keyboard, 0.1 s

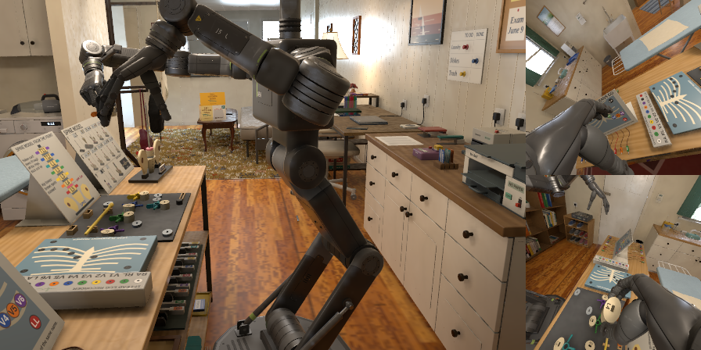R -497 170 1408, 39 92 -3, -7 0 -100, 41, tips 15 18 124, 24 72 125, 6 75 125, -10 43 56, -22 41 51. L -254 120 865, 2 100 -2, 95 -1 30, 96, tips 15 12 123, 21 -106 124, 4 -106 125, -13 -107 122, -28 -104 102. Base. Camera 1297, 0 27 96, 100 2 0

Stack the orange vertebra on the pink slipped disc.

R> s1 x15 L> s1 B -8 -31 0.0
